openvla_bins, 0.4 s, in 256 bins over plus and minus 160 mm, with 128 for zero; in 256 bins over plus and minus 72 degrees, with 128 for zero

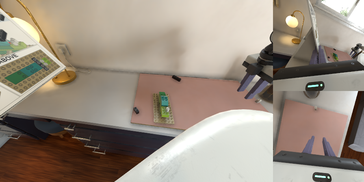R 516 8 439, 26 69 68, -4 71 -71, 37. L -408 63 15, 29 -50 81, 85 -25 -46, 3. Base. Camera 440, 0 -70 -71

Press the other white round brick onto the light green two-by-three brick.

216 118 138 127 128 125 74 128 128 128 128 128 128 0 128 128 128
